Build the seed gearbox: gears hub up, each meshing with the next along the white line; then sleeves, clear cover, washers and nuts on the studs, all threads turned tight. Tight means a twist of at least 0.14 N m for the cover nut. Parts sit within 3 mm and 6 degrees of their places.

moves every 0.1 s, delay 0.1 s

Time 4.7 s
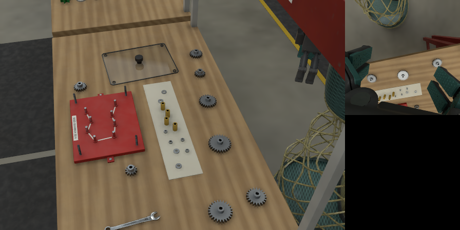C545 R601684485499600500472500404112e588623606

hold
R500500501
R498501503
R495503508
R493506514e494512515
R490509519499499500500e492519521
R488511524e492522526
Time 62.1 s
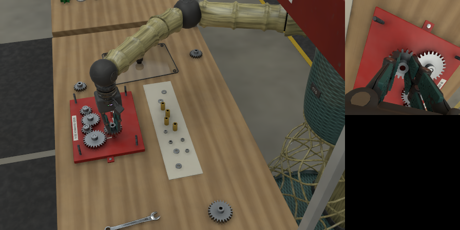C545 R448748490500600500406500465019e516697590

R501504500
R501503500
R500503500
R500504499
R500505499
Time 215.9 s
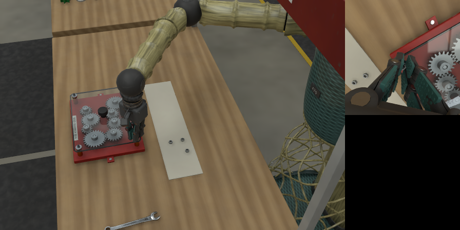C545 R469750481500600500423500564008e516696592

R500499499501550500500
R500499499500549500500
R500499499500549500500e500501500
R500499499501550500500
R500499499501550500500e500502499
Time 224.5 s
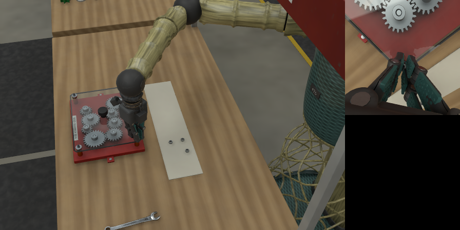C545 R469750481500600500571500571008e516694591

hold
hold
R500502499500501500512
R500503499
hold
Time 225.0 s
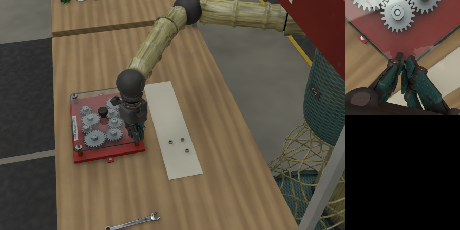C545 R469750480500600501572500569012e516694591

hold
R501495501499499500500
R503489501499495500500e501500504
R508488501500482500500
R514492502500469500504
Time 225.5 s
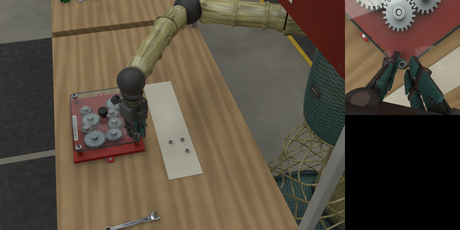C545 R470748481500600500567500574020e516694592

R518495503500461500500
R520496504500458500500e502499509
R521497504500456500500e503502510
R521499503500455500500e503501511
R520499503499456500500e502499508
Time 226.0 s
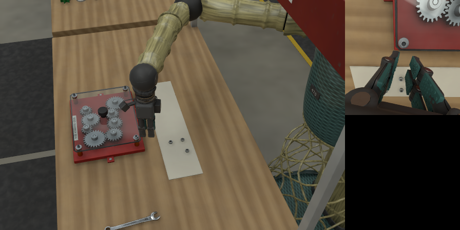C545 R480746482499600500496500600024e518693597

R520500503500456499500e503501510
R520501504500456499500e502501507
R520503503500456500500e502501507
R521506503500456500500
R520508503500456500500
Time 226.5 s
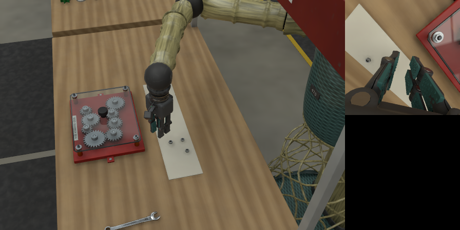C545 R491747484499600500423499564024e519693601

R518515503500459499500e502508506
R516522503500465499500e502513505
R510521501499478500500e502513504
R504516500499491500500
R502508500
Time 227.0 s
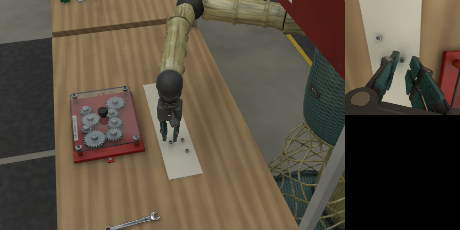C545 R499755486500600500400500510024e520698605

R500502500
R500500500500500500500
hold
R500500500
R500505500500496500500
R500510500500493500500
R500513500500494500500
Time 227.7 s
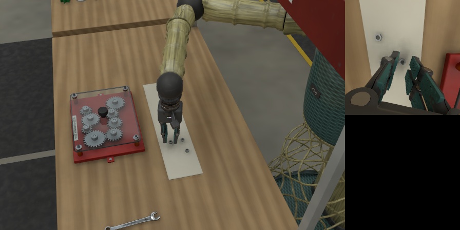C545 R499758486500600500400500505024e520699605

R500513500500496500500
R501509500
R501503500500499500500
hold
hold
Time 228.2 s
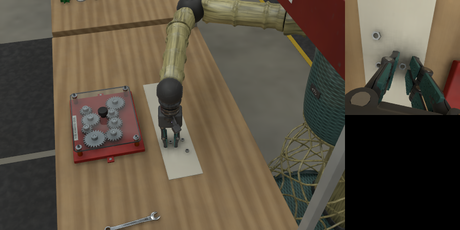C545 R499764486500600500400500498024e520701605

R500500500500500500483
hold
hold
hold
hold
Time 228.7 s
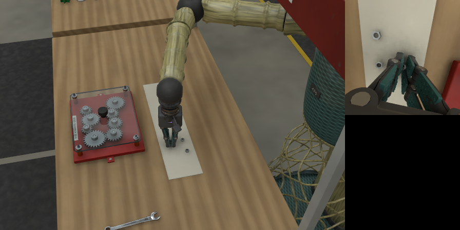C545 R499764486500600500400500498008e520701605

R500499500500500500497
hold
hold
hold
R500497499
R500491500
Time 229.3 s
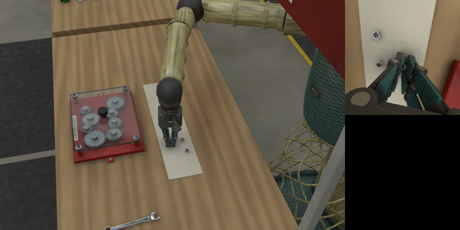C545 R499763486500600500400500498008e520701605

R499478502500498500500
R496467506500494500500e501487505
R488464515500485500500
R481469525500477500500
R475479533500470500500
